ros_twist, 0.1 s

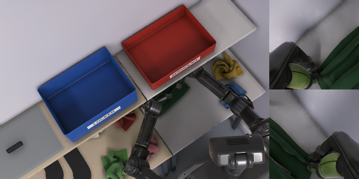R 618 -163 16, 1 0 -100, 94 35 1, 0, tips 15 39 125, 22 51 126, 4 49 125, -13 47 122, -27 49 109. L 579 42 16, 0 0 -100, -100 3 0, 0, tips 14 -39 125, 20 -51 126, 4 -50 126, -13 -47 122, -28 -49 109. Base. Camera -57 321 1932, 36 -13 -92, -55 -83 -10

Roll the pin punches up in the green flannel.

right_twist: {linear: {x: -0.004, y: -0.002, z: 0.034}, angular: {x: 0.00, y: 0.00, z: 0.00}}
right_gripper: {position: 0.000}
right_thumb: {thumb_x: 0.000, thumb_y: 0.000, thumb_z: 0.000}
right_index: {index_x: 0.000, index_y: 0.000, index_z: 0.000}
right_middle: {middle_x: 0.000, middle_y: 0.000, middle_z: 0.000}
right_ring: {ring_x: 0.000, ring_y: 0.000, ring_z: 0.000}
right_little: {little_x: 0.000, little_y: 0.000, little_z: 0.000}
left_twist: {linear: {x: -0.008, y: 0.001, z: 0.046}, angular: {x: 0.00, y: 0.00, z: 0.00}}
left_gripper: {position: 0.000}
left_thumb: {thumb_x: 0.000, thumb_y: 0.000, thumb_z: 0.000}
left_index: {index_x: 0.000, index_y: 0.000, index_z: 0.000}
left_middle: {middle_x: 0.000, middle_y: 0.000, middle_z: 0.000}
left_ring: {ring_x: 0.000, ring_y: 0.000, ring_z: 0.000}
left_little: {little_x: 0.000, little_y: 0.000, little_z: 0.000}
cmd_vel: {linear: {x: 0.000, y: 0.000}, angular: {z: 0.00}}
